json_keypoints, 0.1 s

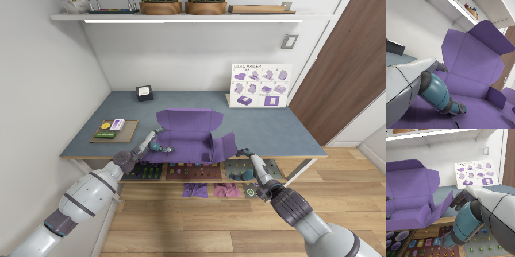R 534 -195 873, 45 57 -69, 89 -32 32, 90, tips 21 3 153, 30 114 155, 6 113 154. L 699 126 848, 23 -90 -38, -91 -5 -42, 90, tips 35 -7 155, 30 -118 154, 6 -116 155. Base. Head 0 45. Camera 195 0 1447, 71 0 -71, 0 -100 0
{"right": {"points": [479.8, -262.5, 955.7, 484.6, -177.3, 855.0, 582.7, -212.0, 890.3], "thumb": [21.2, 2.9, 153.5], "index": [29.7, 113.6, 154.6], "middle": [5.7, 112.9, 154.5]}, "left": {"points": [671.8, 233.9, 894.1, 649.1, 123.6, 825.5, 748.7, 129.2, 871.0], "thumb": [35.0, -7.2, 154.7], "index": [30.1, -118.0, 154.1], "middle": [5.6, -116.2, 154.7]}, "base": [0.0, 0.0, 0.000], "head": [0.002, 0.784]}

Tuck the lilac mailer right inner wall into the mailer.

{"right": {"points": [474.4, -223.4, 982.6, 488.8, -151.8, 872.6, 582.8, -190.3, 915.0], "thumb": [21.3, 2.6, 153.5], "index": [29.5, 113.9, 154.6], "middle": [5.8, 113.1, 154.5]}, "left": {"points": [670.2, 230.8, 885.1, 645.7, 120.5, 813.8, 751.6, 126.9, 864.5], "thumb": [21.5, 2.3, 153.6], "index": [29.8, -116.3, 154.4], "middle": [5.5, -116.2, 154.7]}, "head": [0.000, 0.784]}
